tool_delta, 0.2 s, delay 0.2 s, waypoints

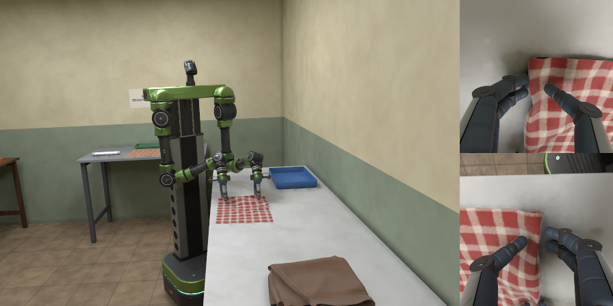R -60 684 1920, 6 100 -6, -11 7 99, 25, tips 0 -22 146, 12 21 147, -12 20 147. L 140 684 1919, 1 100 -7, 3 -7 -100, 22, tips 0 20 145, 12 -19 147, -12 -19 147. Base. Camera 709, -1 21 98, 100 4 0

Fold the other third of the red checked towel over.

R499499485500500500507t500497500i500504500m500504500 L500501485498500500510t500505500i500495500m500495500 B500500500
